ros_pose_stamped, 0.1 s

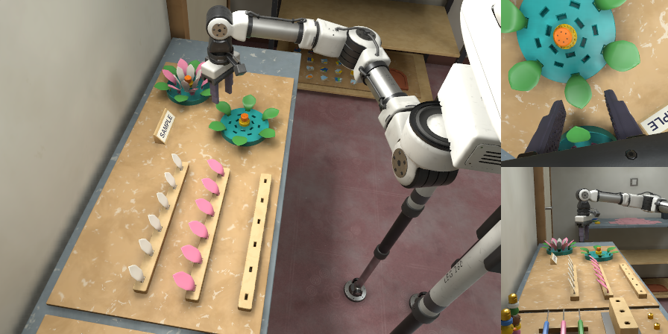R 730 -287 910, -1 1 -100, 47 88 0, 48. Base. Camera 534 580 1652, 7 -63 -77, -99 -16 4
pose: {position: {x: 0.7300, y: -0.2870, z: 0.9101}, orientation: {x: -0.243, y: -0.970, z: -0.003, w: 0.008}}
gripper: {position: 0.0482}
base: {forward: 0.0000, left: 0.0000, turn_left: 0.000}

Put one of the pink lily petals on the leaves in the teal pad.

pose: {position: {x: 0.7245, y: -0.2381, z: 0.9218}, orientation: {x: -0.191, y: -0.981, z: -0.001, w: 0.013}}
gripper: {position: 0.0512}
